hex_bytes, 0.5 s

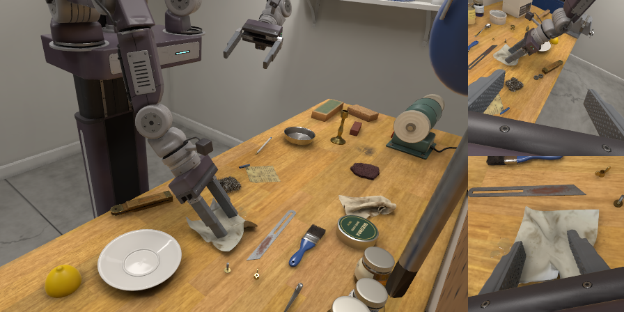R 12 477 558, 59 79 -20, -32 0 -95, 59. L 48 215 951, -39 44 -81, -91 -8 40, 110. Camera 1395, 3 49 87, 100 -6 0

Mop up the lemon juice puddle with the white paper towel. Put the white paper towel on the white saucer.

85D7C083C8008008007568037FE806800800800000
